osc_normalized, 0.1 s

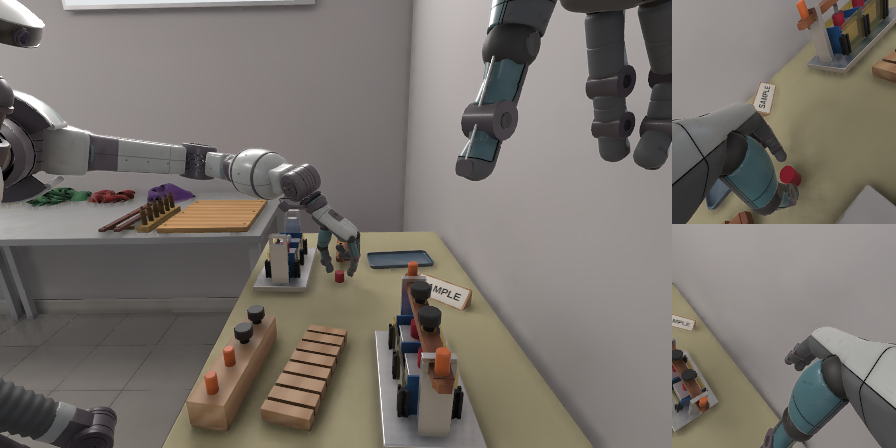R 680 -612 430, 0 0 -100, 100 0 0, 119, tips 21 -14 152, 30 130 154, 6 130 155. L 772 21 38, 0 0 -100, -73 68 0, 21, tips 21 -29 153, 23 -88 155, 8 -54 92. Base. Camera 446 -784 461, 35 88 -32, 93 -37 -2

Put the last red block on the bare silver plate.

[0.000, 0.000, 0.000, 0.000, 0.000, 0.000, -1.00, 0.000, 0.000, 0.000, 0.000, 0.000, 0.000, 0.000, 0.000, 0.000, -0.001, 0.005, -0.009, 0.000, 0.000, 0.000, 0.74, -0.001, -0.027, 0.000, 0.000, 0.019, 0.000, 0.000, 0.000, 0.000, 0.000, 0.000, 0.000]
